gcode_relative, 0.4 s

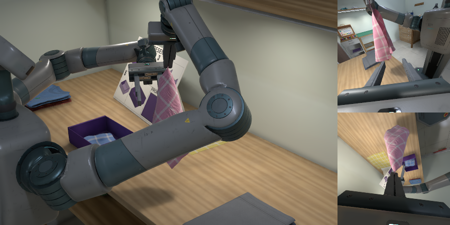R 529 -81 1230, 28 54 -80, -85 53 6, 2. L 560 64 1057, -49 -78 -38, -85 53 0, 60. Base. Camera -381 -1306 1754, 54 73 -41, 79 -61 -3

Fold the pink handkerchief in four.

T1 G91 G1 X0.0 Y0.0 Z0.0 A0.0 B0.0 C0.0 S0.0
T2 G91 G1 X-4.8 Y-2.8 Z0.6 A0.0 B0.1 C1.5 S56.3
